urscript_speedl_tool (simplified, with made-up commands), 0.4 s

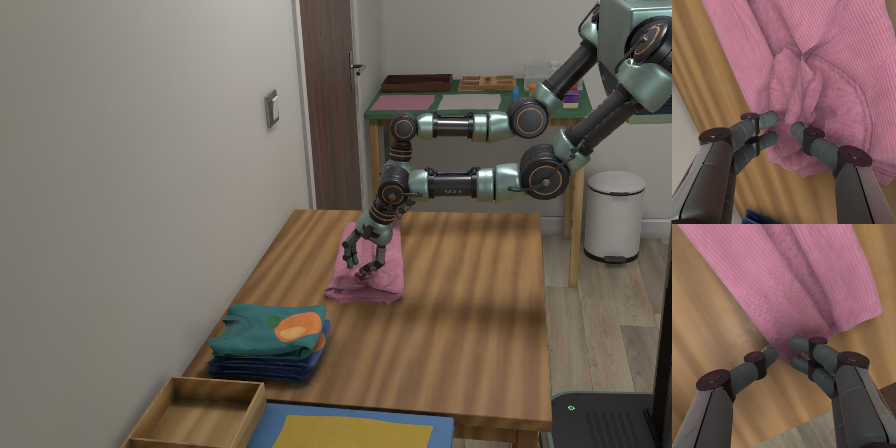R 104 804 1926, -14 98 -10, -82 -6 57, 11, tips 0 -15 145, 12 13 146, -12 14 147. L -1 809 1633, -38 90 22, 74 44 -51, 13, tips 0 16 146, 12 -14 147, -12 -14 147. Base. Camera 861, -3 39 92, 100 7 0

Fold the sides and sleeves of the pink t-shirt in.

right: speedl(in_tool([0.005, -0.008, 0.005, 0.02, -0.03, 0.13]), a=5)
right: rq_move(231)
right: set_thumb([0.000, 0.000, 0.000])
right: set_index([0.000, 0.000, 0.000])
right: set_middle([0.000, 0.000, 0.000])
left: speedl(in_tool([-0.020, -0.009, 0.003, 0.10, -0.16, 0.48]), a=5)
left: rq_move(230)
left: set_thumb([0.000, 0.000, 0.000])
left: set_index([0.000, 0.000, 0.000])
left: set_middle([0.000, 0.000, 0.000])
set_base([0.000, 0.000, 0.000])
